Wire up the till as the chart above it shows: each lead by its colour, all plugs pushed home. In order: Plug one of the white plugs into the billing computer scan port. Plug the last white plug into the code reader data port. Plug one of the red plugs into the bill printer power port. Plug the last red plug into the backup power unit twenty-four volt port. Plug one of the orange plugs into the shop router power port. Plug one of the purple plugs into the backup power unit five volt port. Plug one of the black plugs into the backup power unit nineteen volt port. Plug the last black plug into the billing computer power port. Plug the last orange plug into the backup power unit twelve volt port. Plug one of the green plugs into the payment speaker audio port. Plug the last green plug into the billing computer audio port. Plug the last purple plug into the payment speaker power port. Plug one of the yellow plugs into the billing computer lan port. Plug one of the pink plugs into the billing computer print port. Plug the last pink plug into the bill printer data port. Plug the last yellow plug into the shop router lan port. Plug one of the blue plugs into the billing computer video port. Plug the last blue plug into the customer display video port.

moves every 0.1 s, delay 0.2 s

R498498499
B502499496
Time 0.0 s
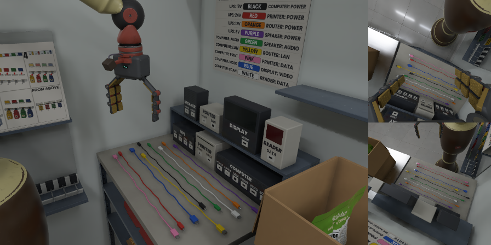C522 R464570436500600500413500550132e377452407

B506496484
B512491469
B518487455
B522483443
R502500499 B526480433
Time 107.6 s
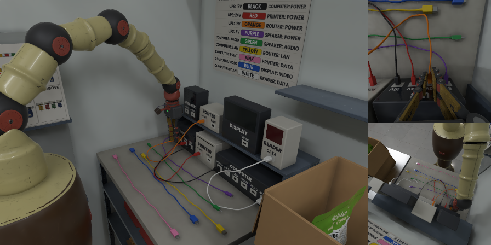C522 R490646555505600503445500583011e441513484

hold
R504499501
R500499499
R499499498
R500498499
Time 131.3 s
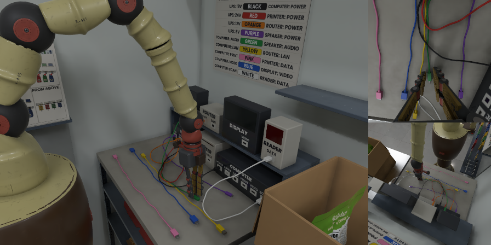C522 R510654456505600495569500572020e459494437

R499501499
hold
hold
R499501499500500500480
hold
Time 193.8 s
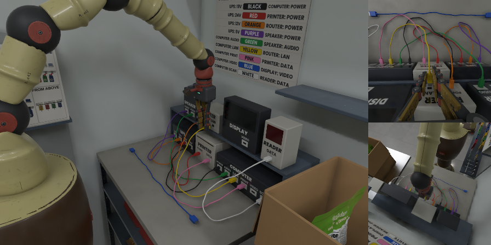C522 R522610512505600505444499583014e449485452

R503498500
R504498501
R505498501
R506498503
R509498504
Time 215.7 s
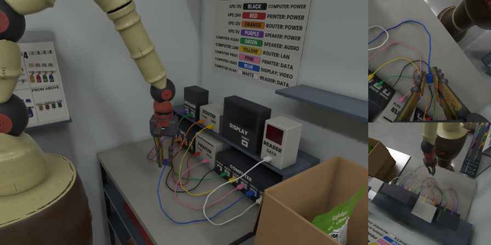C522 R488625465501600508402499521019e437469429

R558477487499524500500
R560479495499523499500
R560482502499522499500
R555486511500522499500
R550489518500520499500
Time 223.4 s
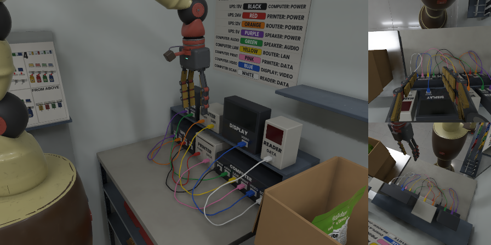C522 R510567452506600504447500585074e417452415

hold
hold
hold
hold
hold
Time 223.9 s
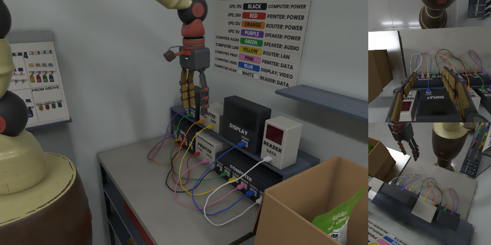C522 R510567452506600504447500585074e418452415

hold
hold
hold
hold
hold
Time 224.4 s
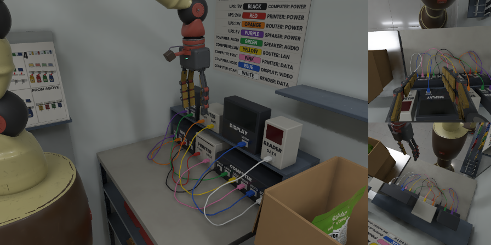C522 R510567452506600504447500585074e418452415

done
